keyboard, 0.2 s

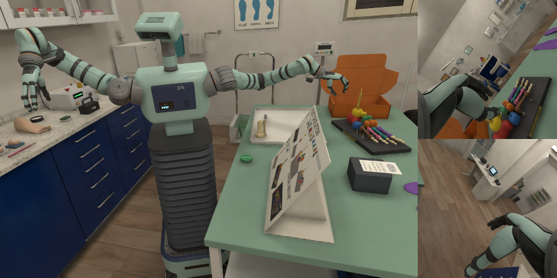R -546 205 769, 0 100 0, 11 0 -99, 81, tips 13 -10 103, 18 89 104, 3 90 105. L 579 364 1155, 39 92 -5, -86 38 33, 25, tips 13 -21 105, 17 -58 106, 3 -59 106. Base. Camera 600, -3 44 90, 100 8 0

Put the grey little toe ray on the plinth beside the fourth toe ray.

L> a34 r19 w23 i1 e3 x1
